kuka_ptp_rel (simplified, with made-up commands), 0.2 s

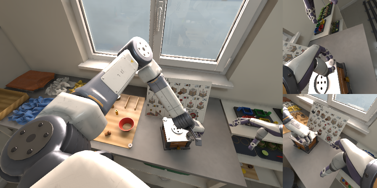R joints 54 21 -40 59 82 -78 -26, 632 -102 223, -35 26 -90, 61 79 0, 96, tips 15 -12 123, 21 106 124, 4 106 125, -13 107 122, -28 104 102. L joints 96 22 -139 102 25 -32 99, 530 65 130, 0 0 -100, -86 50 0, 29, tips 14 -25 124, 23 -69 125, 6 -69 125, -10 -40 66, -22 -39 60. Torso joints 890. Base. Camera 111 55 756, 53 49 -69, 68 -74 0

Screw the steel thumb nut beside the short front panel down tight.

R: PTP_REL {A1 0.03, A2 -0.02, A3 0.01, A4 -0.14, A5 0.03, A6 -0.01, A7 -0.10}
L: PTP_REL {A1 -0.09, A2 -0.14, A3 -0.10, A4 -0.29, A5 -0.09, A6 0.43, A7 -0.23}
L: GRIP(24.4)
L: SET_thumb({thumb_x 0.9, thumb_y -3.7, thumb_z 0.0})
L: SET_index({index_x 0.0, index_y 3.1, index_z 0.0})
L: SET_middle({middle_x 0.0, middle_y 4.1, middle_z 0.0})
